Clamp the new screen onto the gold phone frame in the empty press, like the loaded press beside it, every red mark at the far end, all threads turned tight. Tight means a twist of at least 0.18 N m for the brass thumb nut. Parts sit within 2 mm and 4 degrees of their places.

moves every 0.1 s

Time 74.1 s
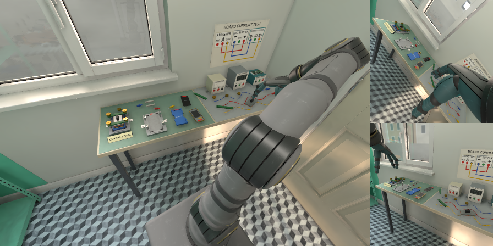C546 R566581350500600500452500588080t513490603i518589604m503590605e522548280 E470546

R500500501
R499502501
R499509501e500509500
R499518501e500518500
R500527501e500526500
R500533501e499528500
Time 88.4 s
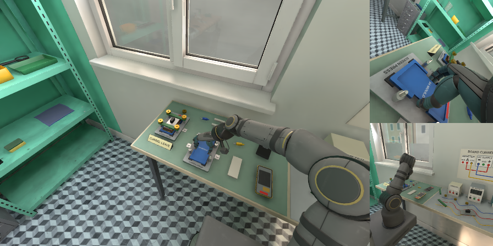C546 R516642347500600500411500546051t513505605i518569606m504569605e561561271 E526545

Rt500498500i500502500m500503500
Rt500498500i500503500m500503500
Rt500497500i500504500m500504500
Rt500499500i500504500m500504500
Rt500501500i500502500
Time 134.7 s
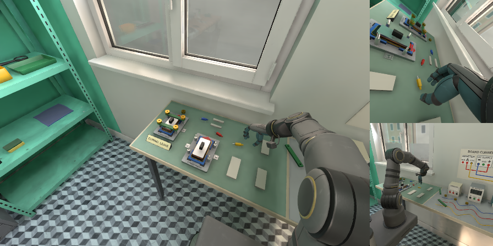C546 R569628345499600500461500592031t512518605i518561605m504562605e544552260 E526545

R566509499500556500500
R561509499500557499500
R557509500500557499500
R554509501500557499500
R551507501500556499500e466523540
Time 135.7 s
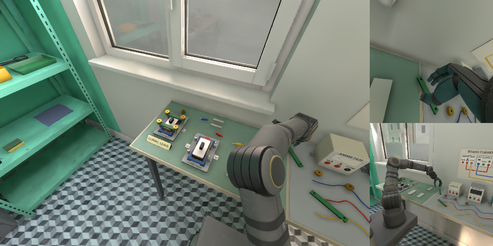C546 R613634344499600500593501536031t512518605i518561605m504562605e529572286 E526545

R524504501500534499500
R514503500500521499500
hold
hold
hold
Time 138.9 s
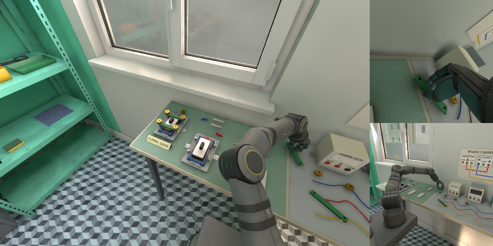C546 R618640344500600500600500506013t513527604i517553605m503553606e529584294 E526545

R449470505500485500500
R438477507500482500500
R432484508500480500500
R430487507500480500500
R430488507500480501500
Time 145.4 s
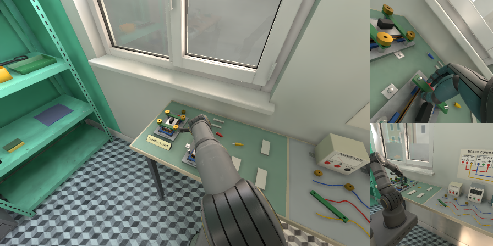C546 R515636357500600500542500591024t512521605i517558605m503558606e514559260 E526545

Re525492507
R501499500e525493507
Re524494508
Re523495508
Re522496508
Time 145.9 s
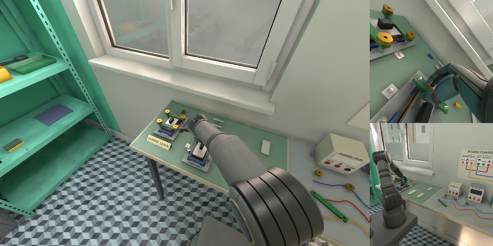C546 R515636357500600500542500591024t512521605i517558605m503558606e524556263 E526545

Re522497508
Re522498508
R501491500t500496500i500504500m500504500
R501477499
R510468493500501500500
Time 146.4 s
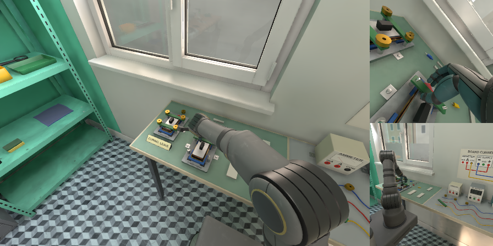C546 R515634357500600500542500591029t512518605i517560605m503560606e531555265 E526545

R528468483500504500500
R545476473500507500500
R557487466500509501500
R561495463500509501500
R563500463499510500500
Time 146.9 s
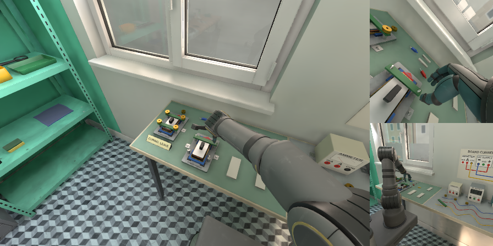C546 R532625347500600501550499587032t512517605i517562605m503562606e538549251 E526545

R563501463499510500500
R563503463499510500500
R563505462499510500500
R562507462499510500500
R562508463500510499500
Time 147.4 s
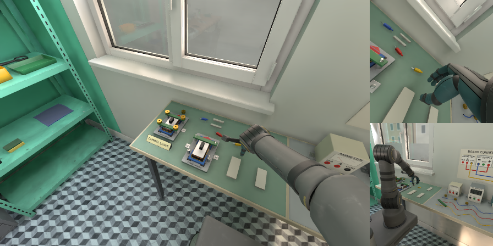C546 R557626331499600500562500579032t512517605i517562605m503562606e544547237 E526545

R563509463500510499500
R563509463500510499500
R562509463499510500500
R562509463499510500500
R562509463499510500500
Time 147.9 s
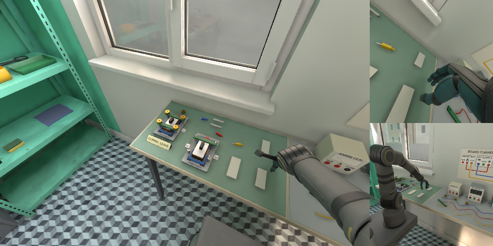C546 R582630316500600500572500569032t512517605i517562605m503562606e545548228 E526545

R562508463500510500500
R562509463500510500500
R562509463500509499500
R561509464500509499500
R555507468500508499500
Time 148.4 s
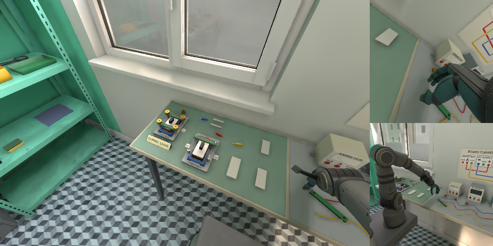C546 R607634300500600501581500559032t512517605i517562605m503562606e546548228 E526545

R544506474500507499500
R530503482499505499500
R516502491
hold
R503500500
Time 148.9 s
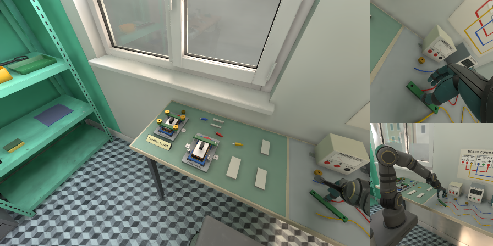C546 R619635292500600500584500554032t512517605i517562605m503562606e548548232 E526545

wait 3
R500500500
hold
R500507500
R499518501
R499527501500500501500
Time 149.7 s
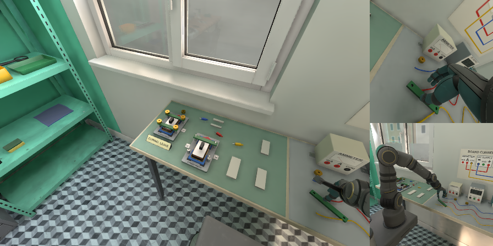C546 R619637292500600500584500553032t512517605i517562605m503562606e548548233 E526545

R499529501
R501522500
hold
hold
R501501500
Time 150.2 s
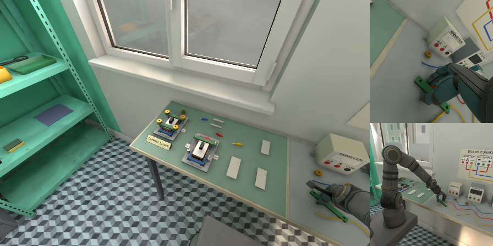C546 R619645292500600500584500553032t512517605i517562605m503562606e549548242 E526545

hold
hold
hold
Rt500505500i500497500m500496500
Rt500508500i500495500m500494500
Ri500495500
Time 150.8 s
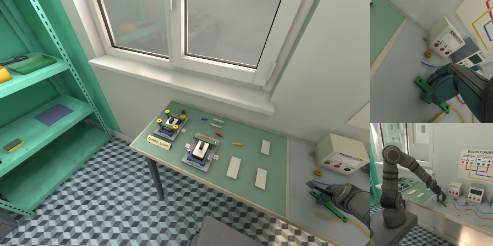C546 R619645292500600500584500553026t512520605i517559605m503559606e549548242 E526545

Rt500506500i500495500m500494500
Rt500506500i500495500m500494500
Rt500506500i500495500m500494500
Rt500502499i500494500m500499499
Rt500504499i500499500m500498499
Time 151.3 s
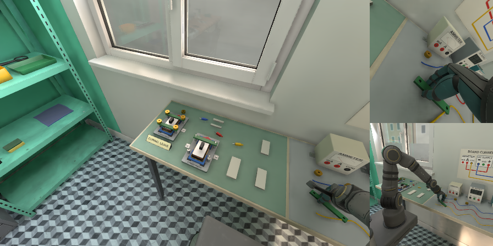C546 R619645292500600500584500554015t512525606i517553606m503553606e549548242 E526545

Rt501509497i500497498m500496498
Rt501514496i500494497m500495498
R500498501t502516495i500492497m501494498
R500490501
R497479502500499500500t501514496
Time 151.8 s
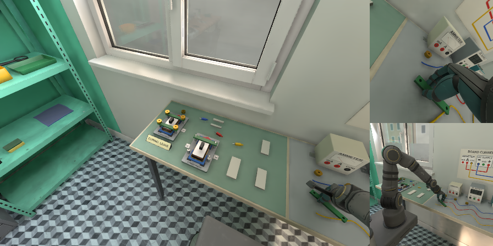C546 R619645292499600500584501554013t513527605i518553605m504553606e549548241 E526545

R483470507501497500500m500494498e496501457
R466467514500495500500e492503451
R449472520500494499500e489504455
R439479525500492499500
R433486527500492500500
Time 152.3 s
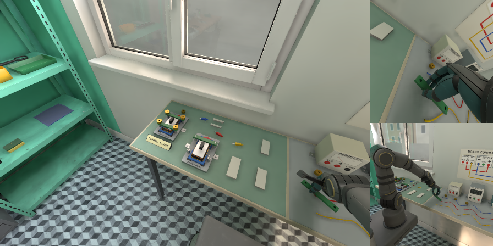C546 R605633298500600500581500559013t513527605i518553605m503553606e546549224 E526545

R431489528500491500500
R430490528500491501500
R430490528500490501500
R429490528500490501500
R429490529500490501500
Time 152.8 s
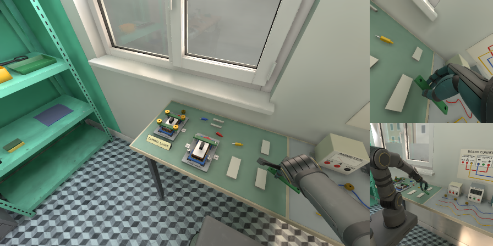C546 R577629310501600500572499569013t513527605i518553605m503553606e544550220 E526545

R429491529500491501500
R430491529500491501500
R430492528500490501500
R430493528500490501500
R429496528500490501500
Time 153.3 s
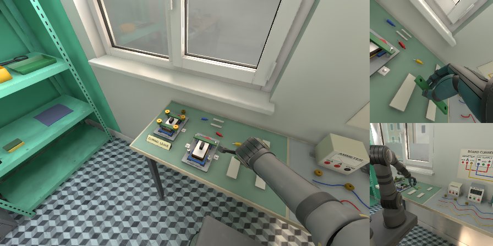C546 R548625322501600500563499578013t513527605i518553605m503553606e543548228 E526545

R429498528500491501500
R430499528500491501500
R430500528500490501500
R431501528500490501500
R435505526500491501500
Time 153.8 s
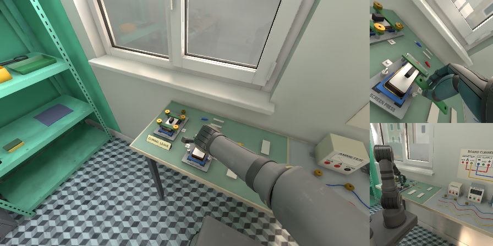C546 R519624334501600500552500586013t513527605i518553605m503553606e539548245 E526545

R451512520500493501500
R469518513
R487515506
hold
R500503500
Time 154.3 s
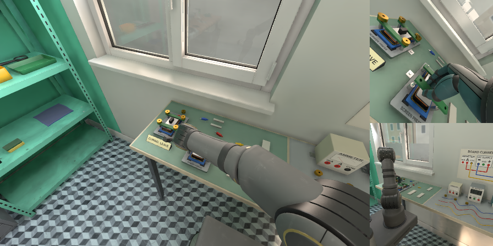C546 R505630340500600500546500589013t513527605i518553605m503553606e535551255 E526545

hold
hold
hold
R502499500500498500500
R502499500500497500500
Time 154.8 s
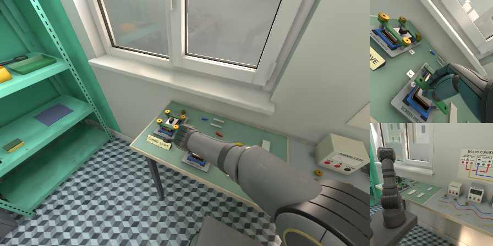C546 R505630340500600500545500589013t513527605i518553605m503553606e535551255 E526545

R502501500500497500500
R501504500
R501507500
R501509500
hold
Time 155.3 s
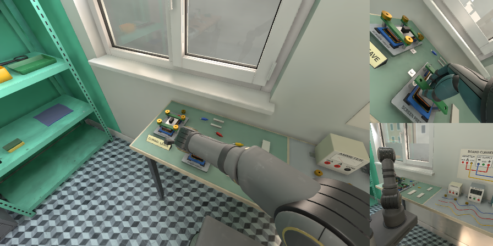C546 R505632340500600500543500590013t513527605i518553605m503553606e535551256 E526545

hold
R501501500
hold
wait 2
R501502500
R501505500
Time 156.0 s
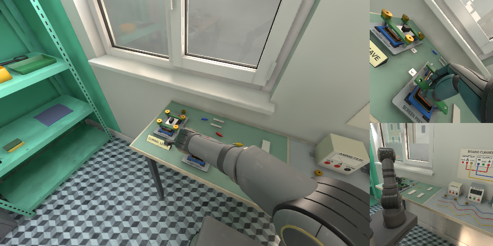C546 R505633340500600500543500590013t513527605i518553605m503553606e535551256 E526545

R501507500
R501506500
R501504500
hold
hold
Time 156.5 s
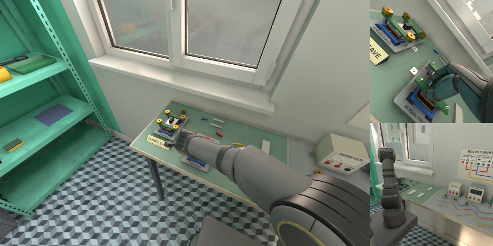C546 R505635340500600500543500590013t513527605i518553605m503553606e534551257 E526545

hold
Rt500510497i499494499m500495498
Rt500504499i500498499m500498499
Rt500499500i500501500m500501500
Rt500499500
Rt500498500i500502500m500502500
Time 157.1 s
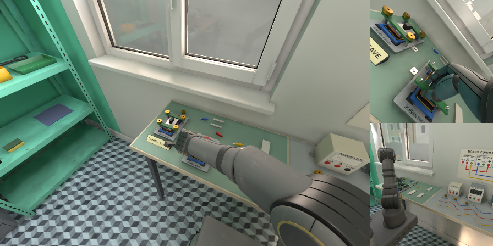C546 R505635340500600500543500590016t513525605i518554605m503554606e534551257 E526545

Rt500498500i500503500m500503500
Rt500495500i500505500m500505500
Ri500503500m500504499
Rt500497499i500501500m500502499
Rt500500499i500499500
Rm500499500
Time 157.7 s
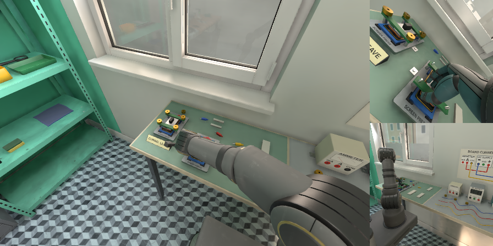C546 R505635340500600500543500590024t513521604i518557605m503558605e534551257 E526545

hold
hold
R502484500t500493500i500507500m500506500
R507471498500502500500m500507500
R525466493500510500500
R545473487500518500500
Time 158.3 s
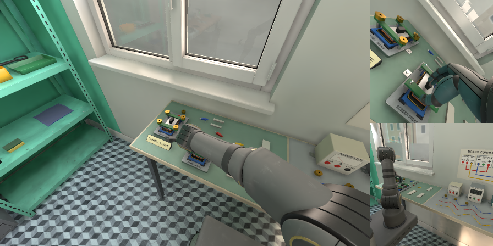C546 R509627339500600500548500588036t513515604i518564605m503564605e536550253 E526545

R561484483500525500500
R569492481500527500500
R572498480500527500500
R574500480500527500500
R573501480500525500500
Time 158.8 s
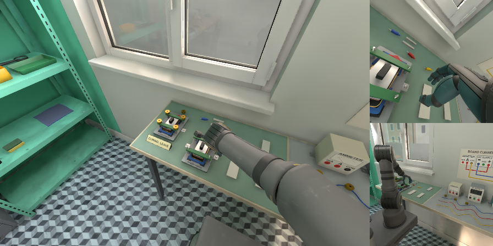C546 R537625331499600501577500564037t513514604i518564605m503565605e540548243 E526545

R573502480499524500500
R572504480499523499500
R573505480499522499500
R573505480500521499500
R573505479500520500500
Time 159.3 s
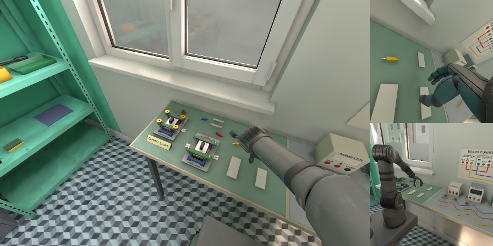C546 R567626322500600500593500536037t513514604i518564605m503565605e542547238 E526545

R572505479500519500500
R572505480500518500500
R572505480500517499500
R572505480500516499500
R572505480500514499500
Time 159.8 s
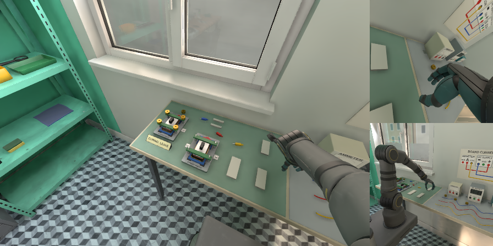C546 R596629313500600500599500512037t513514604i518564605m503565605e544548240 E526545

R573505480500513500500
R573505480500512500500
R573505480500512500500
R572505480500510499500e517508529
R572505480500509499500
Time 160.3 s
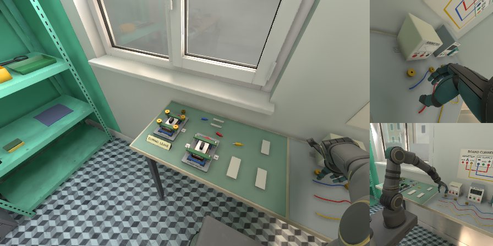C546 R626631304499600500600501495037t513514604i518564605m503565605e550549250 E526545

R572505480500508499500
R572505480500507499500
R572505480500506499500
R572505480500504499500
R572505480500503499500
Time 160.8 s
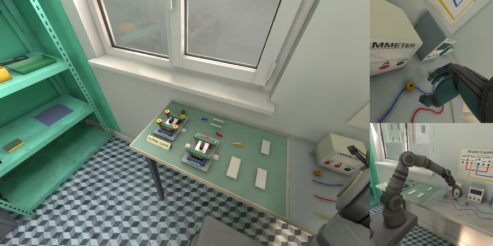C546 R655633295500600500599500486037t513514604i518564605m503565605e563556261 E526545

R569505481
R557505485
R543503489501501500500
R525502494
hold
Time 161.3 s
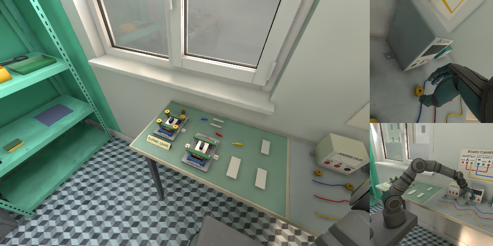C546 R675635289499600500599501484037t513514604i518564605m503565605e578565264 E526545

hold
hold
R500500500
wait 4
R499500501
hold
hold
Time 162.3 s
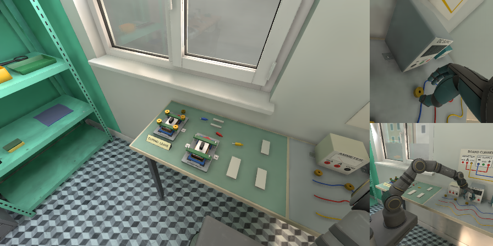C546 R675635290500600500599500484037t513514604i518564605m503565605e578566264 E526545

hold
R500511500500501500500
R499522500500502500500
R499529500
R499526501
R499517500
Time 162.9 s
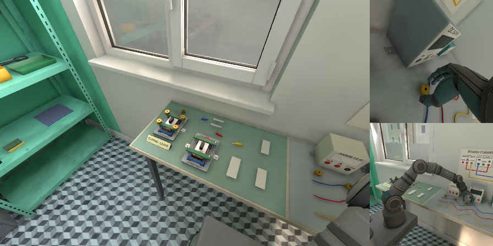C546 R674642290500600500598501482037t513514604i518564605m503565605e579568266 E526545

R500509500
hold
hold
hold
Rt500503500i500498500m500497500
Rt500505500i500495500m500495500
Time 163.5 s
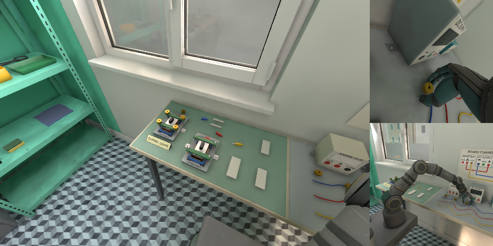C546 R674645290500600500598500482035t513515604i518564605m503563605e580568266 E526545

Rm500495500
Rt500504500i500495500m500495500
Rt500504500i500495500m500495500
Ri500495500m500495500
Rt500503500i500495500m500495500
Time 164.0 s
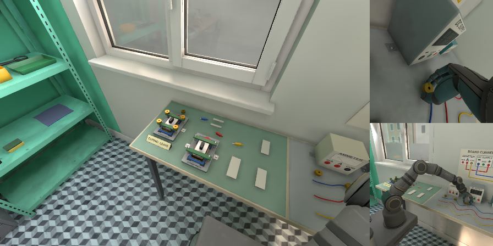C546 R674645290500600500598500482022t513521604i518556605m503556605e580568266 E526545

Rt500503500i500495500m500495500
Rt500501500i500499500m500499500
Rt500505499i500498499m500499499
Rt501511497i499495498m500498498
Rt501513497i499493498
R500498500m500497499
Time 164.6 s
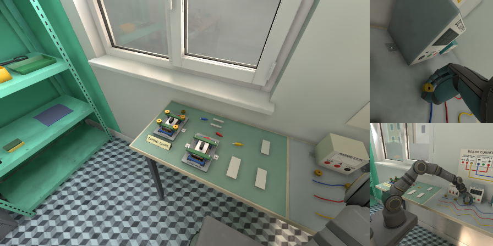C546 R674645290500600500598500482019t513522604i518554605m503554605e580568266 E526545

R500489500i500492498m500495499
R497479501500498499500
R483471507500488499500
R466469513500475500500
R449476520500462500500
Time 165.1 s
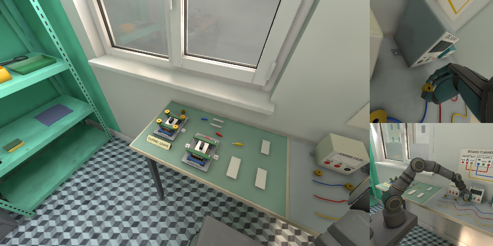C546 R670637291500600500600500493019t513523604i518554605m503554605e575563263 E526545

R439484524500454500500
R434491527500449500500
R432493528500448500500
R432493527500447500500
R431493527500447500500
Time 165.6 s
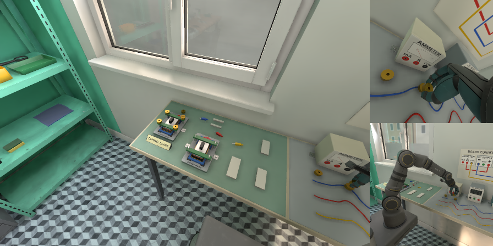C546 R644632302500600500581500558019t513523604i518554605m503554605e564552247 E526545

R431494528500447500500
R431494529500447500500
R432494529500447501500
R431494528501447501500
R431494528501447501500
